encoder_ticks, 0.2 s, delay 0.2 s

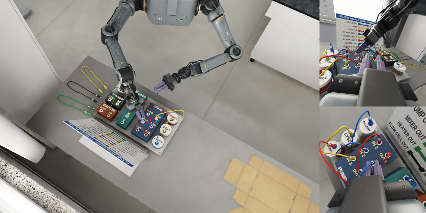R joints 98 23 -99 54 -55 13 88, 757 -147 869, 44 36 -82, 63 -78 -1, 12. L joints 61 35 -77 105 5 -15 65, 605 -64 924, 63 -78 0, -78 -63 0, 20. Torso joints 216. Base. Camera 1330 -77 2249, -42 2 -91, -4 100 4
3163,2313,925,2661,1427,2194,3052,12,2738,2447,1177,3238,2101,1880,2790,20,216,0,0,2048

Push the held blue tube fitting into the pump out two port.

3154,2316,926,2667,1433,2187,3051,0,2738,2447,1177,3239,2101,1880,2790,20,216,0,0,2048
